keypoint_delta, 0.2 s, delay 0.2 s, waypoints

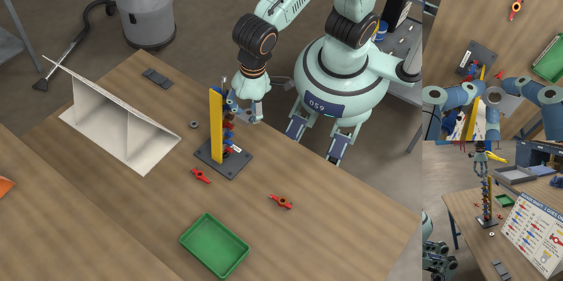R 80 847 718, 0 100 1, -64 0 -77, 24, tips 0 -18 145, 19 10 146, -18 11 146. Base. Camera 1171, -2 80 60, 100 2 0

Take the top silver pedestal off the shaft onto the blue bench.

R512602486490500487509499509t500508496i485494493m515495493 B500500500
